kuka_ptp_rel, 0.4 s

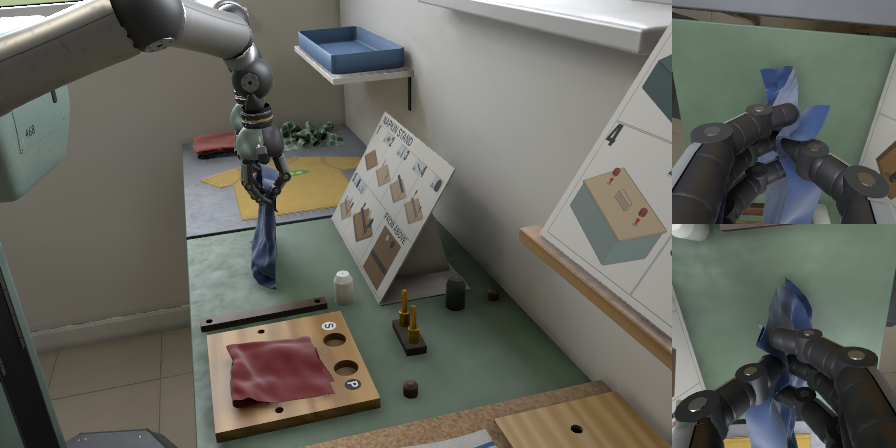R joints 111 -1 -110 87 -70 21 -14, 505 66 198, 0 1 -100, -98 -21 0, 0, tips 0 -10 145, 23 -1 144, 0 7 148, -23 -4 144. L joints 119 48 -120 118 -74 12 -11, 472 254 198, 1 0 -100, 98 21 1, 0, tips 0 7 144, 23 0 145, 0 -9 148, -23 -1 145. Torso joints 733. Base. Camera 635 -1060 662, 0 90 -43, 100 -3 -6

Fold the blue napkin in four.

R: PTP_REL {A1 9.60, A2 4.55, A3 2.15, A4 12.09, A5 1.38, A6 5.63, A7 7.80}
L: PTP_REL {A1 13.52, A2 1.68, A3 -2.33, A4 9.78, A5 -0.87, A6 8.65, A7 6.48}
